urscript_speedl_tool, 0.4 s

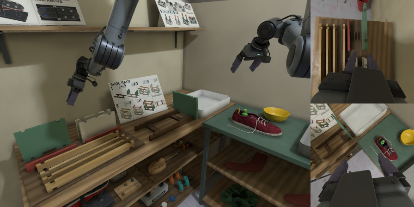R 422 159 833, -11 83 55, 98 0 19, 94. L -452 307 832, -43 86 -28, -54 0 84, 36. Base. Camera 565, -1 37 93, 100 3 0

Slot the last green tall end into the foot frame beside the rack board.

speedl(in_tool([0.000, 0.000, 0.000, 0.00, 0.00, 0.00]), a=5) # right
rq_move(0) # right
speedl(in_tool([0.163, 0.026, 0.096, 0.20, 0.00, -0.33]), a=5) # left
rq_move(158) # left
set_base([0.000, 0.000, 0.000])
